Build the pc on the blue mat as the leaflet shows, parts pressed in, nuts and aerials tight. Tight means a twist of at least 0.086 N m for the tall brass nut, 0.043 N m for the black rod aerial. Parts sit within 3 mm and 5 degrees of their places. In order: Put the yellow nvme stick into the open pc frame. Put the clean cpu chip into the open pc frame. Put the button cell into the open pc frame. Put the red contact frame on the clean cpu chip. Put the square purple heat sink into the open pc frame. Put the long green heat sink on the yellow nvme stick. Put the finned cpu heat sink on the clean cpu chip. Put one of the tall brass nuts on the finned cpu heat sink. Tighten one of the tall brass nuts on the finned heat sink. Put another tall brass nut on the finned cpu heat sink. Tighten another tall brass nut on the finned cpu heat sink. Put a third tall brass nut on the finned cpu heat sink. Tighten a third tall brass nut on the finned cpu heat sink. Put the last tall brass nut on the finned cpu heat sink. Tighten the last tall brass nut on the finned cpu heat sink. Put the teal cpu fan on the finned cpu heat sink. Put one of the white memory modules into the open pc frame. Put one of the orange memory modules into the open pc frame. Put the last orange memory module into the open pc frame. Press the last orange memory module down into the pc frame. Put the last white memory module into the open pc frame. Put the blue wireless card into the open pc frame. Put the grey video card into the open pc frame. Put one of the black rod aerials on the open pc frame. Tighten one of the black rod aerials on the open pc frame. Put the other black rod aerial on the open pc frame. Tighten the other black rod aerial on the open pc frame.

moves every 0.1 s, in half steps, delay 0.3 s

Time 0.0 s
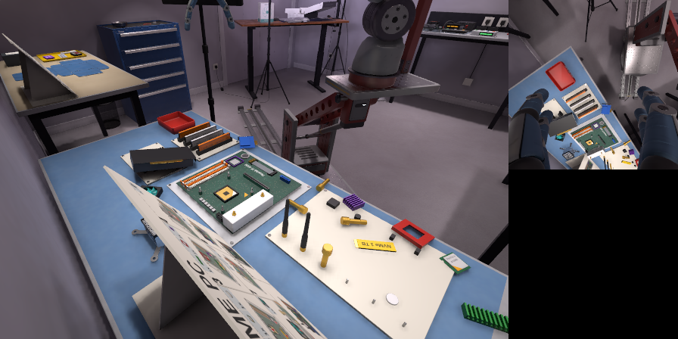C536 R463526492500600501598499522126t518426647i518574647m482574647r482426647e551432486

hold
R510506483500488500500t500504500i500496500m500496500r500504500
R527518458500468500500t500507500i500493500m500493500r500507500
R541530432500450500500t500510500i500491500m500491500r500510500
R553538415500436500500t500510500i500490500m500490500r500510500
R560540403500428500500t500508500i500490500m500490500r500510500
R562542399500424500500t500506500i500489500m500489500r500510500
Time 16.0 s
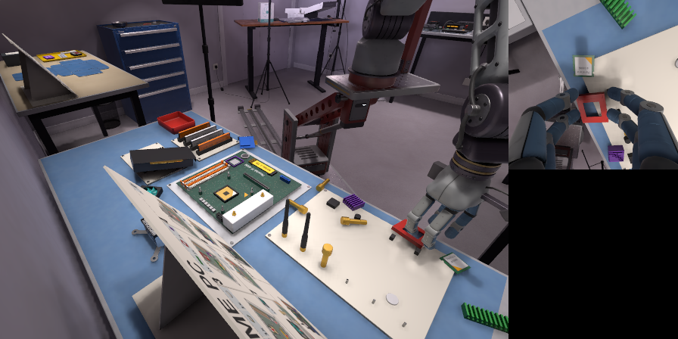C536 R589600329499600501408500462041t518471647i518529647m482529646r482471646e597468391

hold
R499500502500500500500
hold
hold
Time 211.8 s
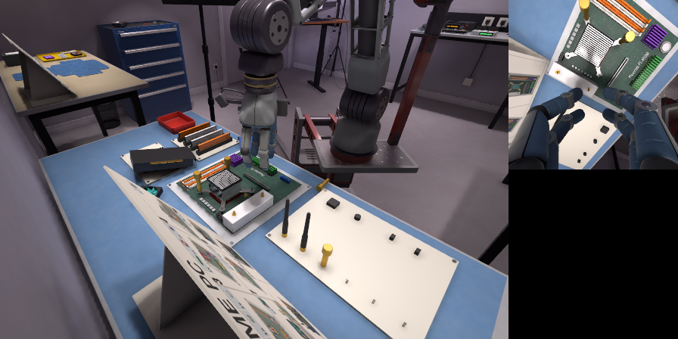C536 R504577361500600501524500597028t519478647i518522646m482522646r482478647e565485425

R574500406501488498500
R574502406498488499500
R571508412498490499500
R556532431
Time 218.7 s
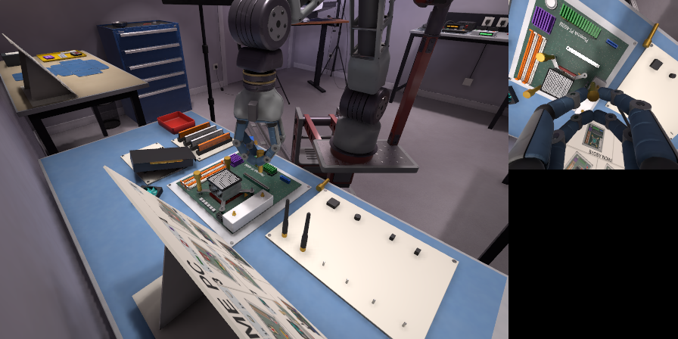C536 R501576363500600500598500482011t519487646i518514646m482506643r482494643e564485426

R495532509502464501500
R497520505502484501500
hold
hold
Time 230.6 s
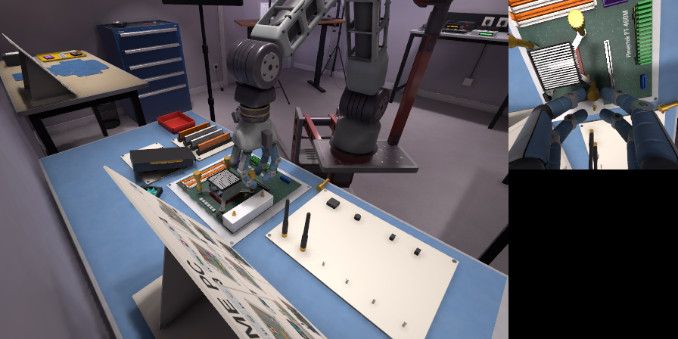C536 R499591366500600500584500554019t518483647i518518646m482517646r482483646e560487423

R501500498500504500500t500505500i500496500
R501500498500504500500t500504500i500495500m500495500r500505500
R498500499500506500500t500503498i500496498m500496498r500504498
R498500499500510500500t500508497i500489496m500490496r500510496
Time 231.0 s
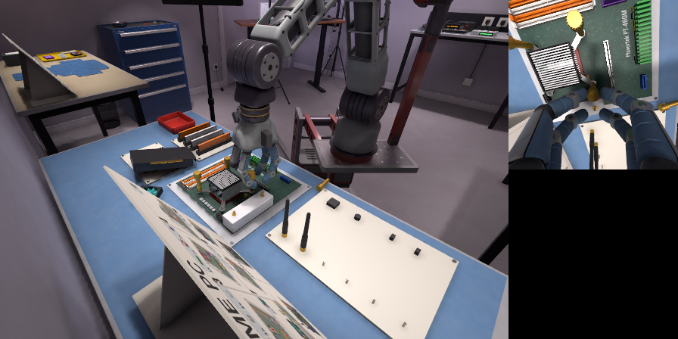C536 R499591366500600500585500552015t518485647i518516647m482515647r482485647e560487423

R497502498500520500500t500512495i500483493m500485493r500515493
R495500497500534500500t500513494i500481492m500486493r500514493
R490500497500564500500t500514494i500480491m500488494r500512494
R486500497500592500500i500480492
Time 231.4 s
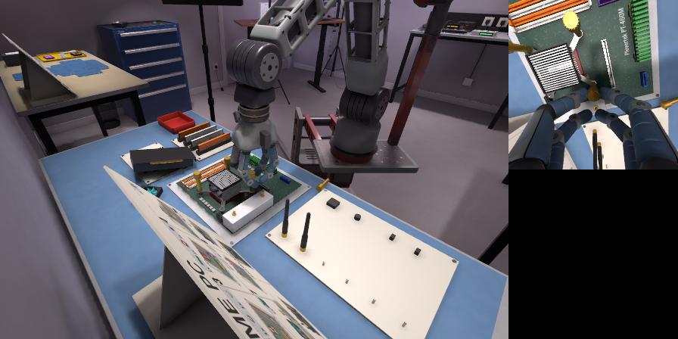C536 R499591366500600500588500547012t518487647i518515647m482508645r482493645e560487423

R484500500500606500500r500511495
R485500503500610500500
R484500504500612500500
R483500509500612500500
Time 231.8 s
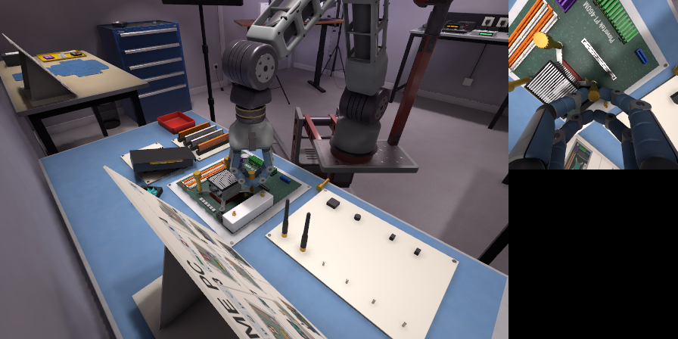C536 R496592365500600500600500496011t518488646i518515646m482506644r482495644e559488423

R487500511498610499500
R490500513498610499500
R492500514500610500500
R496500516500610500500
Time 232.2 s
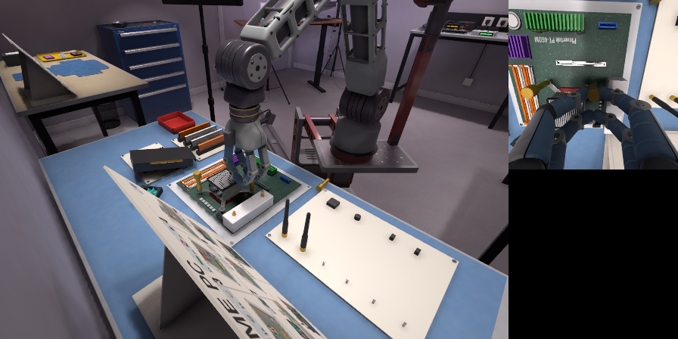C536 R493591367500600501565501424011t518488646i518515647m482506644r482494644e557488422

R497500517500612500500
R502500517500612500500
R505500515500610500500
R508500514500610500500
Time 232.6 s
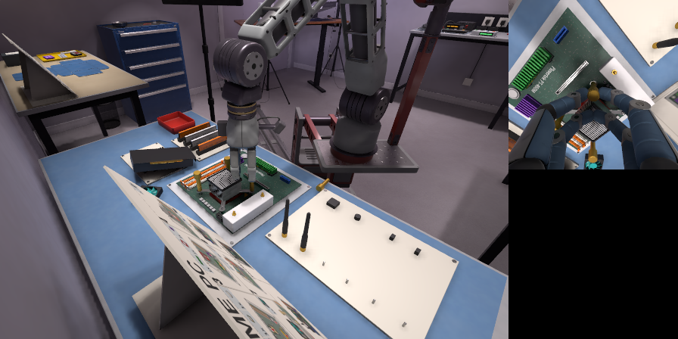C536 R493592370500600500489500401011t518487647i518515647m482506644r482494644e557488424

R509500512500612500500
R511500509500612500500
R513500505500610500500
R514500503500610500500
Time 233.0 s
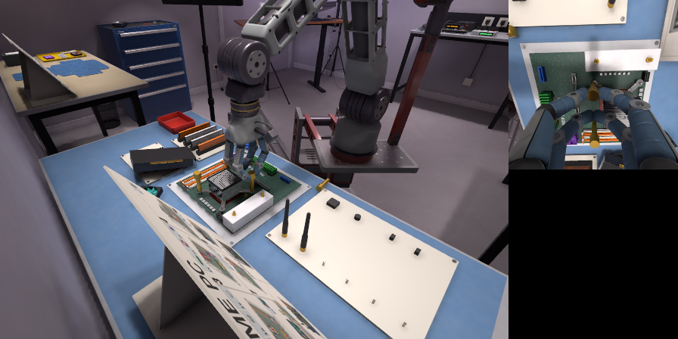C536 R494592373500600500420500440011t518487647i518514647m482506644r482495644e559487426

R516500500500612500500
R515500497500612500500
R513500494500612500500
R512500491500610500500
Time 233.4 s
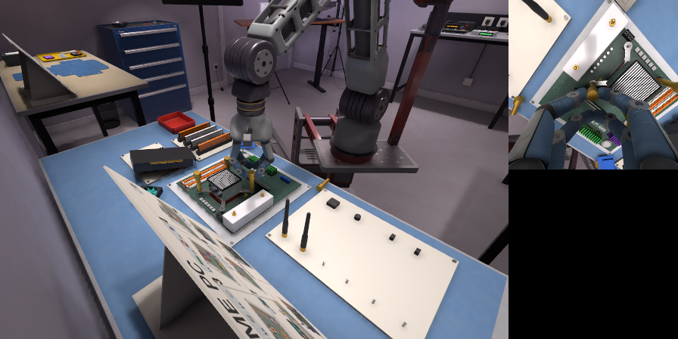C536 R498592374500600500401500517011t518486647i518513646m482506644r482495644e561485427

R509500489500610500500
R508500486501612498500
R504500484501612498500
R500500484500610500500
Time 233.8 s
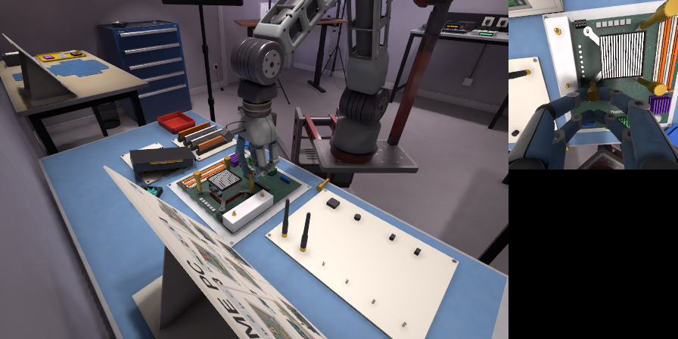C536 R500592372500600500445500584011t518486647i518513647m482506644r482495644e562485427

R497500485500610500500
R495500485500604500500
R496500491500566500500
R498500496500524500500
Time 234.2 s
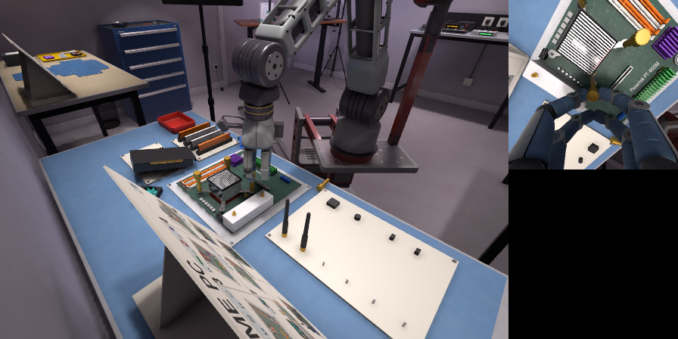C536 R501592368500600500524500597011t518486647i518514647m482506644r482495644e562486426

R500500500500504500500
R500500500
Rt500511495i500486494m500491496r500508496
R500500500500494500500t500504499i500495499m500497499r500503499
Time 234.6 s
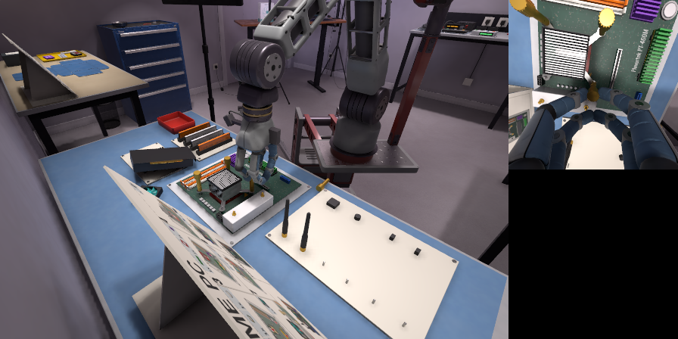C536 R500592367500600500560500580011t518487647i518514647m482506644r482495644e561486424

R501500503500482500500t500499500i500501500m500501500r500499500
R505500507500446500500
R505500515500408500500t500499500m500501500r500499500
R504500516500390500500i500501500
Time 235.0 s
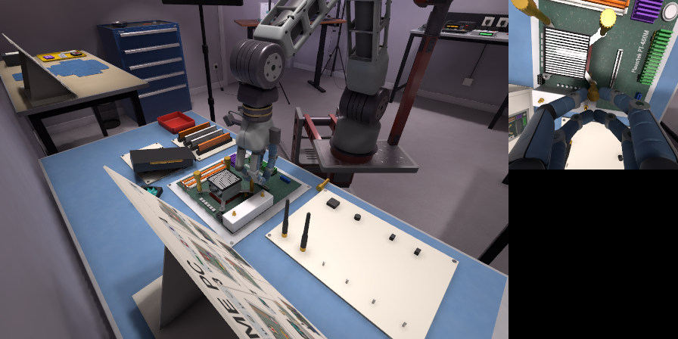C536 R500592367500600500557500582013t518486647i518515647m482506644r482494644e561486424

R499500518500388500500t500498500i500503500m500503500r500497500
R496500519500386500500t500497499
R493500517500386500500t500497499
R490500513500386500500
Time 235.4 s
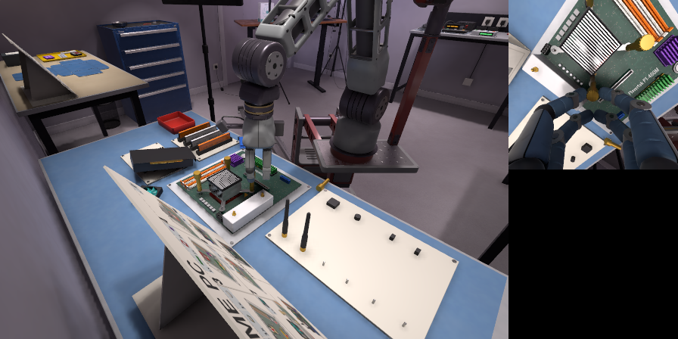C536 R501592370500600500494500600016t518484647i518516647m482508644r482492644e562485426

R487500511500388500500t500501500m500504501r500496501
R485500510499388502500i500499500m500505502r500494502
R483500506499386502500m500506502r500494502
R483500502500386500500
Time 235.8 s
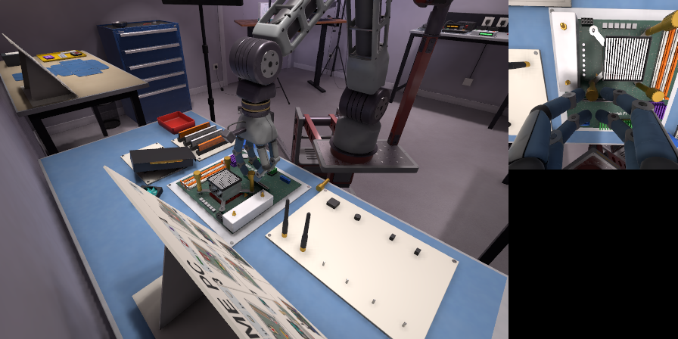C536 R499592373500600500422500562021t518481646i518519647m482510644r482490644e562485427

R483500497502386501500
R483500493502386501500
R484502491500386500500r500499500
R488500489500388500500m500501500
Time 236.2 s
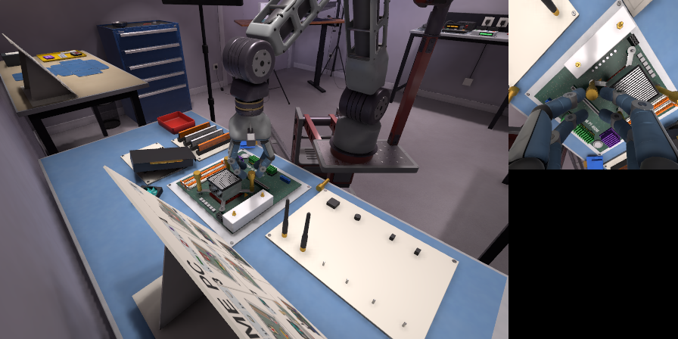C536 R496591374500600500401500484019t518482647i518518647m482516646r482484646e560486427

R491500488500388500500
R493500484500386500500
R497500482500386500500
R501500482499386502500
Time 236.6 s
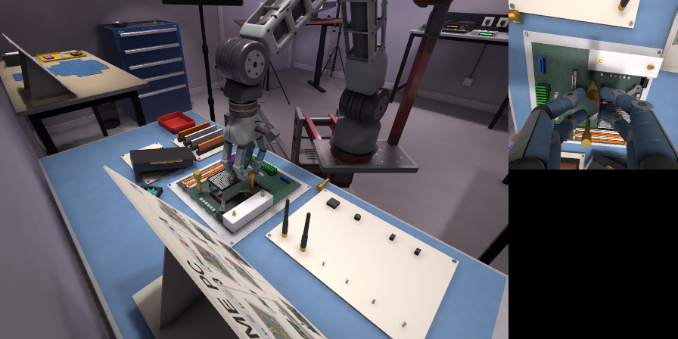C536 R493591372500600500446500416019t518482647i518518647m482517646r482483646e558487426

R503500483499386502500
R506500485500388500500
R511500485500388500500
R514500487500386500500
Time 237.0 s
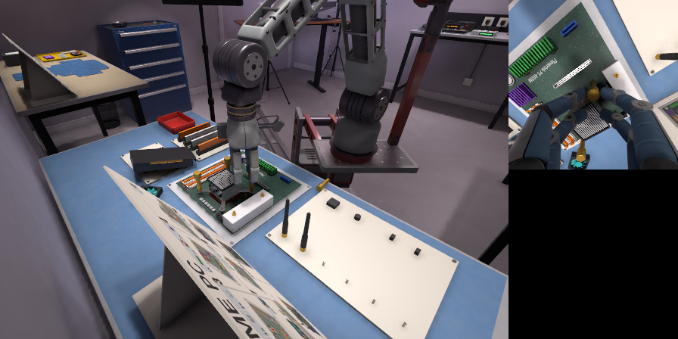C536 R492592368500600500527500404019t518482647i518518647m482517646r482483646e557488424

R517500491500386500500
R516500496500386500500
R517500498499388502500
R515500502499388502500
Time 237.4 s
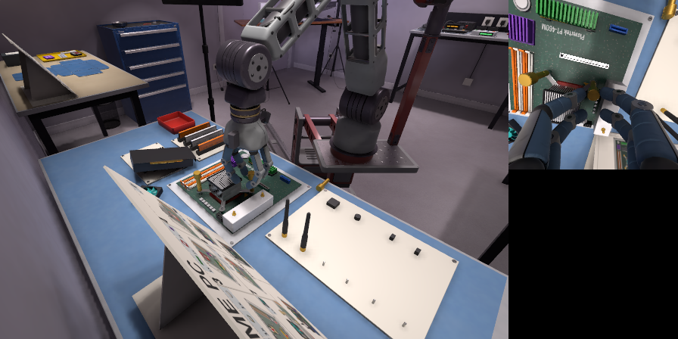C536 R495592365500600500590500456019t518482647i518518647m482517646r482483646e557488422

R515500506500394500500
R510500503500432500500
R504500500
hold
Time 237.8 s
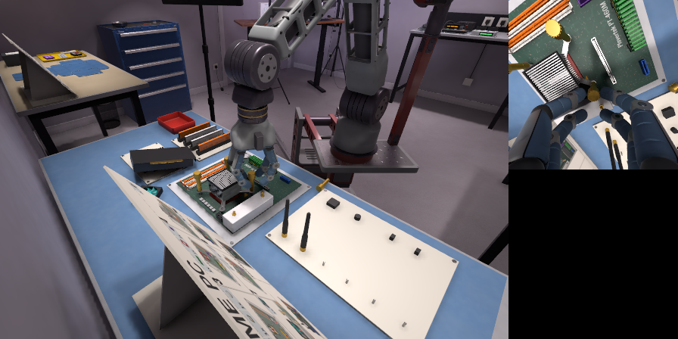C536 R498592365500600500593500536019t518482647i518518647m482517646r482483646e559487423

hold
Rt500502500i500497499m500499500r500501500
Rt500505500i500494499m500496500r500504500
Ri500494500
R499500502502502501500t500505500i500499500m500496500r500504500
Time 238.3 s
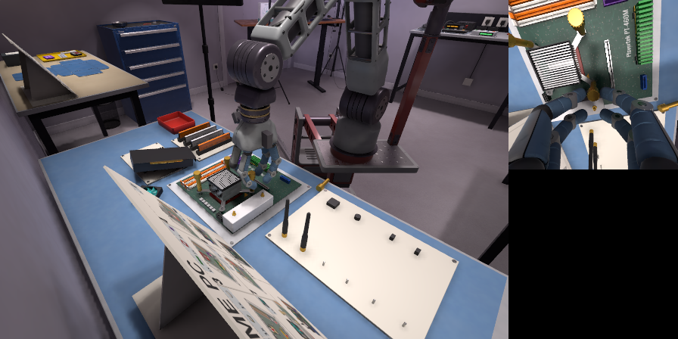C536 R499592366500600500584500554019t518482647i518518647m482517646r482483646e560487423

R498500499502506501500t500502499i500497499m500499500r500501500
R498500499500510500500t501506497i500490496m500494497r500506497
R498500499500518500500t501510495i500483492m500487494r500513494
R497500498500532500500t500513494i500479491m500484493r500515493
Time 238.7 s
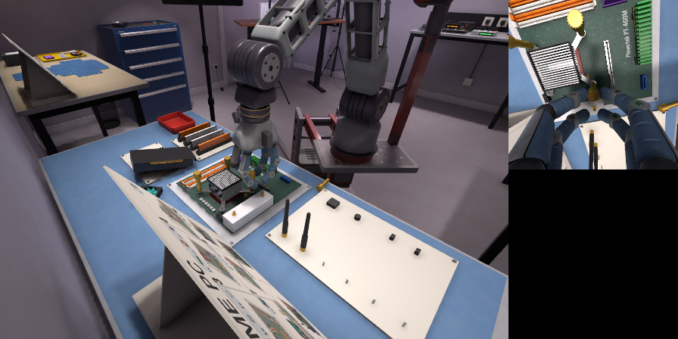C536 R499591366499600501585500553014t518486647i518516647m482513646r482487646e560487423

R490500497500564500500i500481491m500489495
R485498498500594500500i500481492
R482498499500608500500
R483500502500610500500
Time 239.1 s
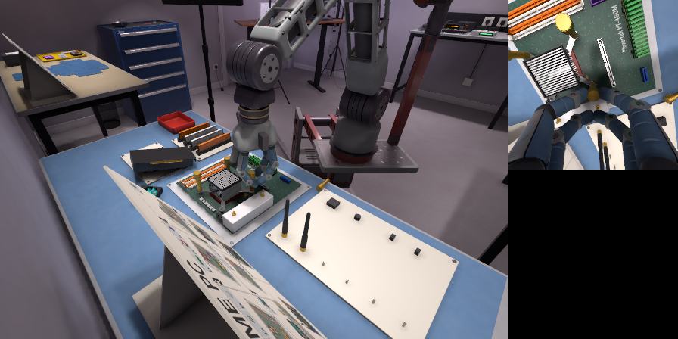C536 R498592365500600501594500535011t518487646i518514646m482506643r482494643e560487423

R483498506500610500500
R483498509500612500500
R487500511500612500500
R489500515500610500500
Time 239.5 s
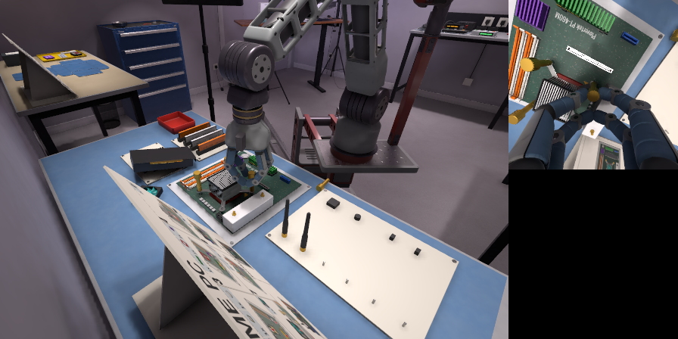C536 R495592366500600501591501458011t518487646i518514646m482506643r482494643e558488422

R491498516499610502500
R496498516499610502500
R497498517500610500500
R502498517500610500500
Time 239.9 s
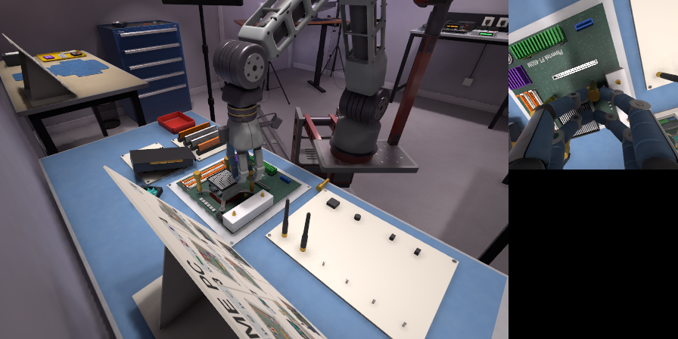C536 R493592368500600501531501405011t518487646i518515647m482506643r482494643e557488423

R504498516500610500500
R508498514500612500500
R509498512500612500500
R513498510500610500500
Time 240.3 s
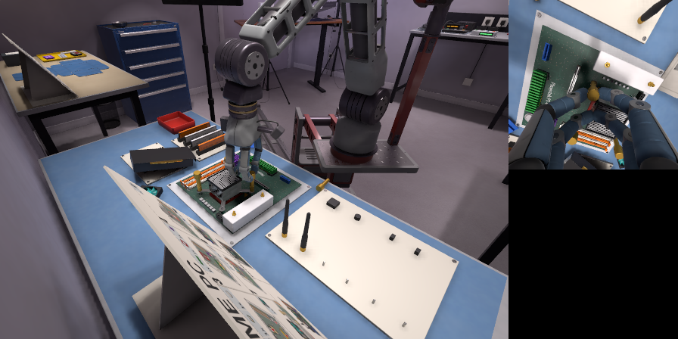C536 R493592372500600501453500412011t518487646i518514647m482506643r482494643e558487425

R514498508500610500500
R516498504500612500500
R516498500500612500500
R515498497500610500500
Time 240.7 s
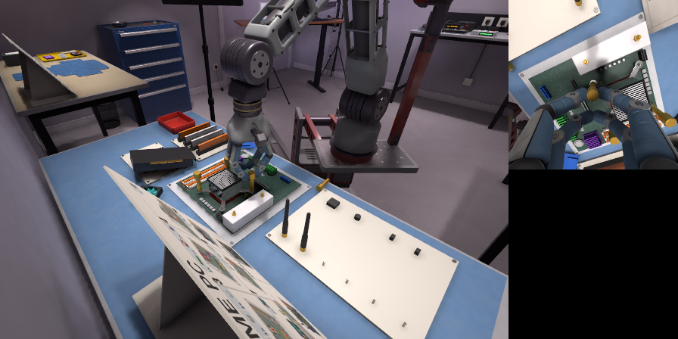C536 R496592374500600501403500475011t518486646i518514646m482506643r482494643e560486427

R515500495499610502500
R512500491499612502500
R510498487500612500500
R508498486500610500500
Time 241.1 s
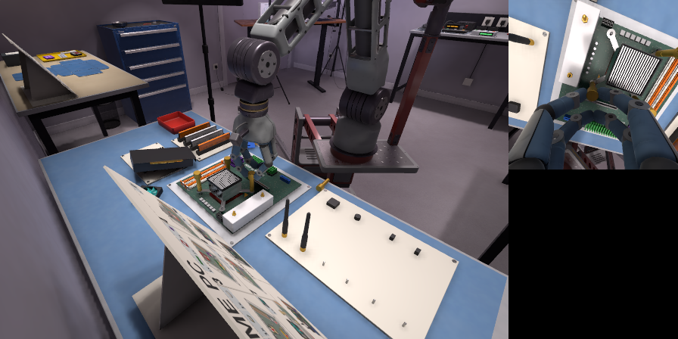C536 R499592373500600501415500553011t518486646i518513646m482506643r482494643e562485427

R504500484500610500500
R500498484498612499500
R497498485498612499500
R495500485500602500500
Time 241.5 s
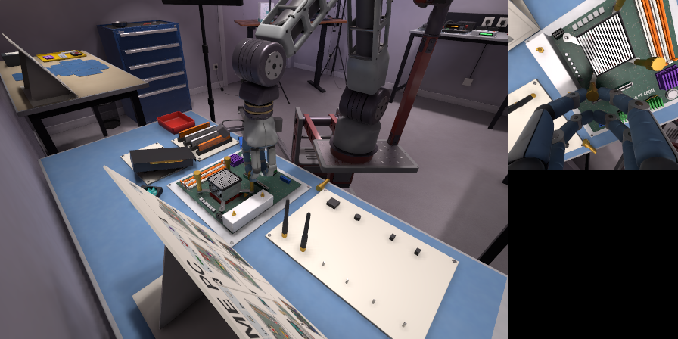C536 R501592370500600501481499598011t518486646i518513646m482506643r482494643e562485426

R496500491502564501500
R498498496500524500500
hold
hold
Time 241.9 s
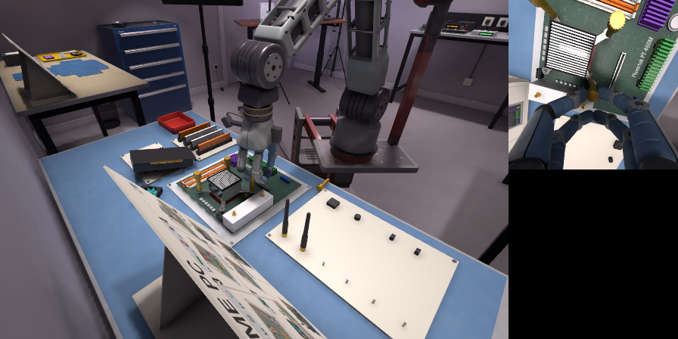C536 R501592367500600500554500584011t518486646i518513646m482506643r482494643e561486425

R500500500500494500500t500511496i500486494m500494497r500507497
R501500503500482500500t500504499i500495498m500498499r500502499
R502500508501446503500t500499500i500499500m500501500r500499500
R504500514501408503500i500501500
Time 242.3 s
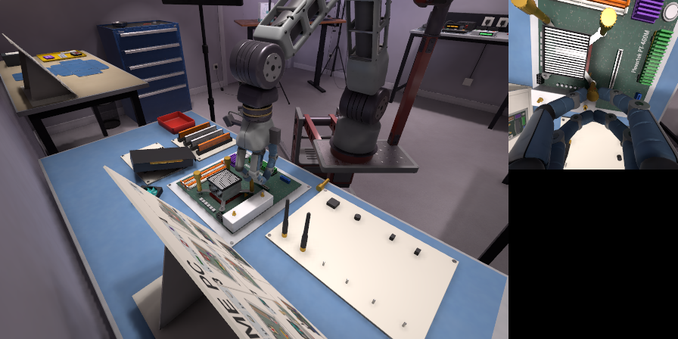C536 R500592367500600500557500582011t518486646i518513647m482506643r482494643e561486424

R504500516500390500500t500499500m500501500r500499500
R502500517501388498500t500499500r500499500
R496500519500388500500t500498500i500502500m500502500r500498500
R493500517500388500500t500498499
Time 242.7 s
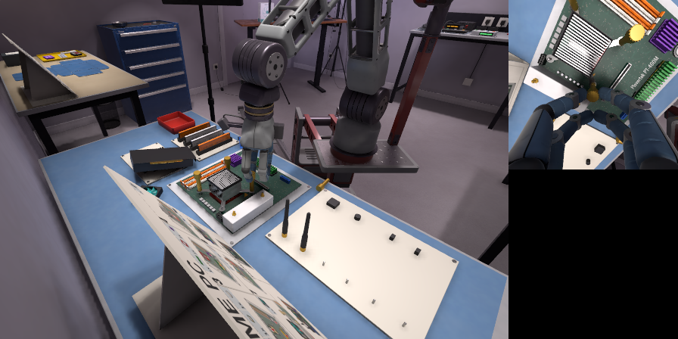C536 R501592369499600500513500599015t518484647i518515647m482507643r482493643e562486425

R489500515500388500500i500501500
R487500511500386500500
R484500507500386500500t500501501i500501500m500504502r500496502
R484500504502388501500m500506502r500494502
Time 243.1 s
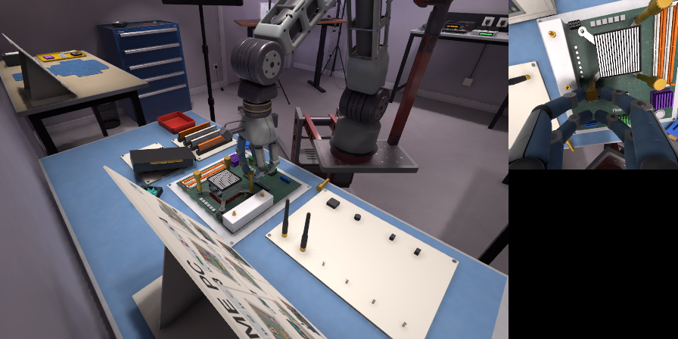C536 R500592372500600500435500576019t518482646i518517647m482509643r482491643e562485427

R483500502499388502500m500506502r500494502
R482500499500386500500m500505502r500495502
R482500495500386500500
R485500489500388500500
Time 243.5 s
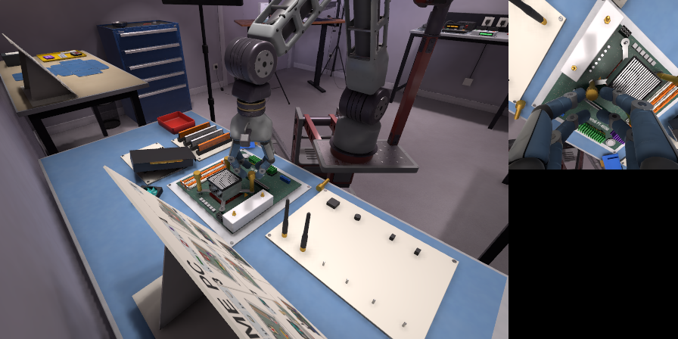C536 R497592374500600501400500503019t518483647i518518647m482513645r482487645e561485427

R488500489500388500500
R492502486500386500500
R493500484500386500500
R497500482499388502500
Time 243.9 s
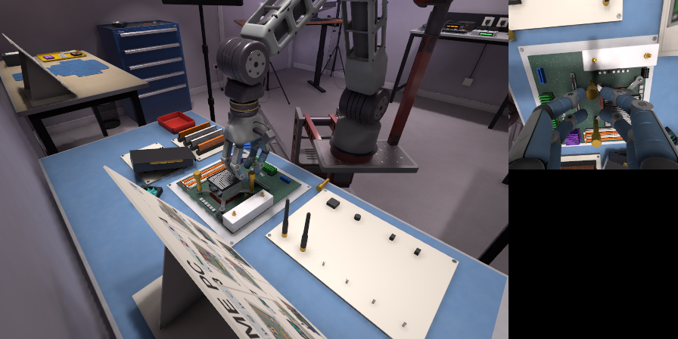C536 R493592373500600500430500428019t518483647i518518647m482517646r482483646e558487426

R501500482499388502500t501499499m500501500
R504500484500388500500r500499500
R506500485502388501500
R510500487500386500500
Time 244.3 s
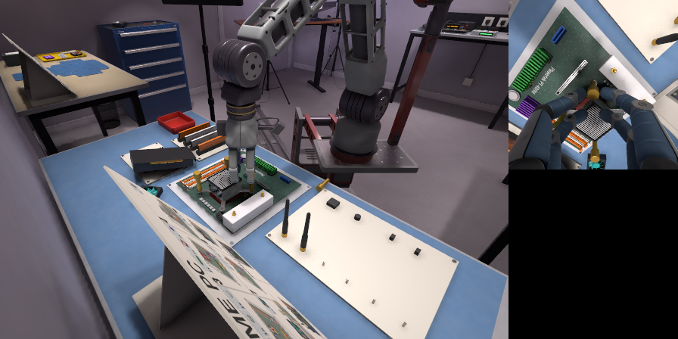C536 R492592369500600500507500400019t518483647i518518647m482517646r482483647e557488424

R514500487500386500500
R515500490500388500500
R516500496499388502500
R516500500500388500500
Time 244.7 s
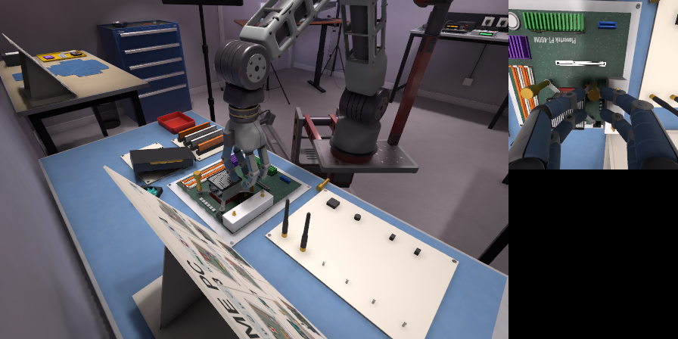C536 R494592366500600500579500438020t519482646i518518647m482518646r482482647e557488422

R518498501500388500500
R516500504500394500500
R509500505500432500500
hold
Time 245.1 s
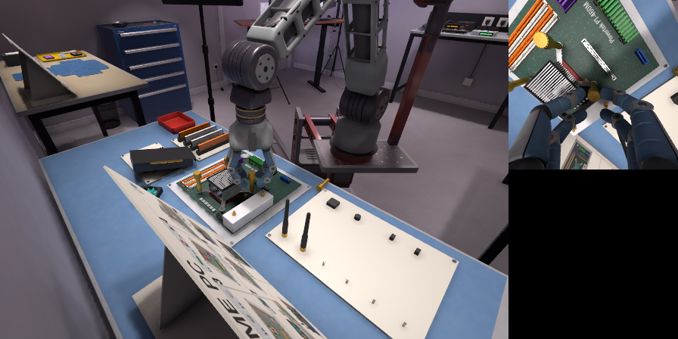C536 R497592365500600501599500516020t519482646i518518647m482518646r482482647e559488422

hold
hold
R503500499t500503500i500496499m500497500r500503500
R503500499499502502500t500504500i500494499m500495500r500505500
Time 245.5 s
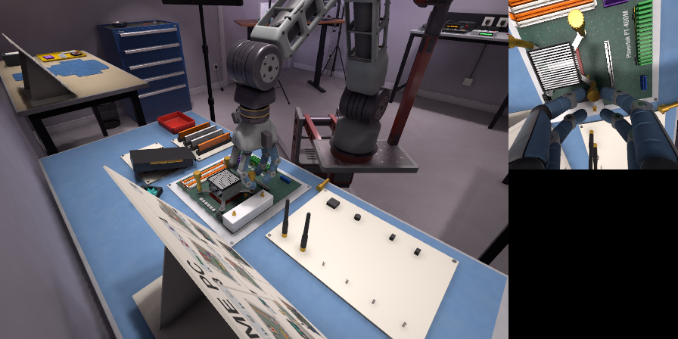C536 R499592366500600500584500554020t519482646i518518647m482518646r482482647e560487423

Rt500504500i500494500
R498500499500504500500t500502500i500501500m500495500r500505500
R498500499500506500500t500504499i500494498m500495498r500505498
R498500499500510500500t500508497i500486494m500489495r500511495
R498500499500518500500t500511495i500480491m500485492r500515492
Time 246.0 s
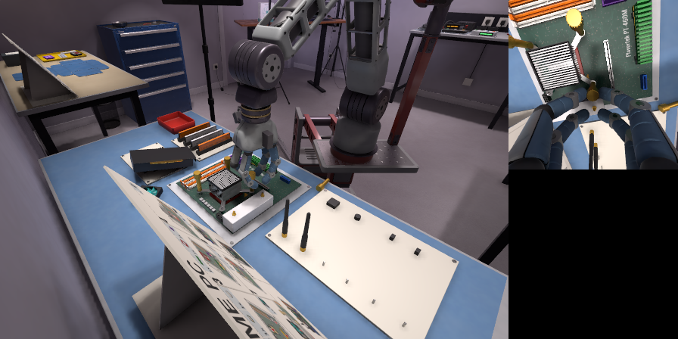C536 R499592366499600500585501553014t519485647i518515647m482513647r482486647e561487423

R495500497498532499500i500482492m500489494
R490500497498564499500t500513495i500481492m500489496r500511496
R486500497500594500500m500490496
R482500499501608498500r500510496
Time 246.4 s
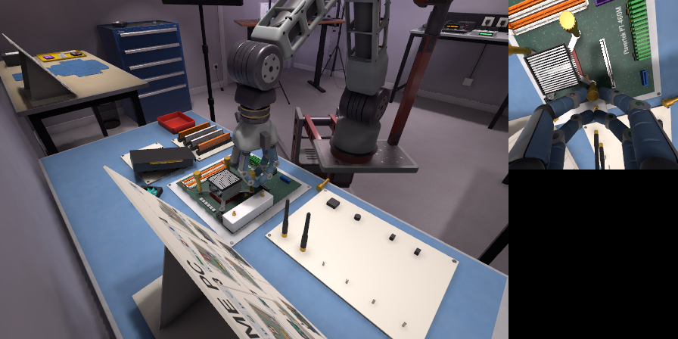C536 R499592366499600500590500543012t519486646i518514646m482506643r482494643e560487423

R483500502501610498500
R483500506500610500500
R485500510500610500500
R487500511498610499500
